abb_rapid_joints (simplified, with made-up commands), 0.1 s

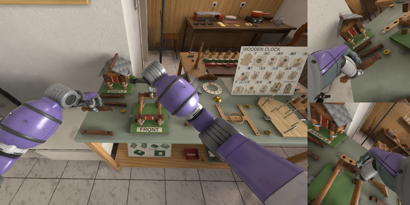R joints 69 4 -46 82 9 -87 47, 595 11 128, 0 1 -100, 100 -5 0, 11, tips 15 32 124, 24 57 126, 7 59 125, -11 43 56. L joints 44 47 -24 100 37 -66 24, 538 302 77, 0 1 -100, -100 3 0, 11, tips 15 -33 124, 23 -60 125, 6 -58 125, -10 -43 56. Torso joints 466. Base. Head 0 48. Camera 149 0 552, 67 0 -74, 0 -100 0
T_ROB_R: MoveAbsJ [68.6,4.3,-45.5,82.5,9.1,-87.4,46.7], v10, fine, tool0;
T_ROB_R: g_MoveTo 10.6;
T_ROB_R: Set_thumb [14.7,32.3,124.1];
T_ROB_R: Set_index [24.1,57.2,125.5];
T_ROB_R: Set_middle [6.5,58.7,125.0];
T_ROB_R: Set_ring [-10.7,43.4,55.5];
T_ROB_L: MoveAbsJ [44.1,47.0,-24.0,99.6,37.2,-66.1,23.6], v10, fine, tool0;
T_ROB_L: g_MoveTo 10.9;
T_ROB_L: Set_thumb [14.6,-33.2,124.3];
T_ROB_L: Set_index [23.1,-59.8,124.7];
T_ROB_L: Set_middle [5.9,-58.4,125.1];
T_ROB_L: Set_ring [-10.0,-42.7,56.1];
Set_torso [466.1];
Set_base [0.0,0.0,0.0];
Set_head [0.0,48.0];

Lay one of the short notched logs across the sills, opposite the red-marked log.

T_ROB_R: MoveAbsJ [67.9,3.2,-46.2,79.9,7.8,-84.5,47.6], v150, fine, tool0;
T_ROB_R: g_MoveTo 0.0;
T_ROB_R: Set_thumb [18.4,52.5,117.1];
T_ROB_R: Set_index [21.9,46.1,120.9];
T_ROB_R: Set_middle [5.5,50.9,120.8];
T_ROB_R: Set_ring [-10.7,43.5,55.5];
T_ROB_L: MoveAbsJ [44.1,47.0,-23.9,99.7,37.2,-66.1,23.7], v10, fine, tool0;
T_ROB_L: g_MoveTo 0.0;
T_ROB_L: Set_thumb [14.2,-51.3,118.3];
T_ROB_L: Set_index [22.2,-53.2,122.5];
T_ROB_L: Set_middle [5.9,-47.0,119.5];
T_ROB_L: Set_ring [-9.9,-41.9,55.7];
